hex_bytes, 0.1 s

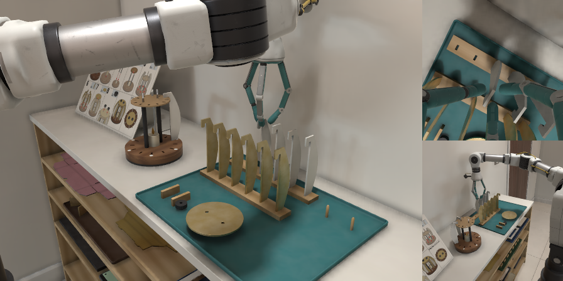R 127 310 864, 0 100 0, 64 0 -77, 20, tips 0 -17 199, 14 8 200, -14 8 199. Base. Camera 478, 0 39 92, 100 1 0

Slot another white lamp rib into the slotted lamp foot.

800800800800800800E2B800800800800800800800800800800800800
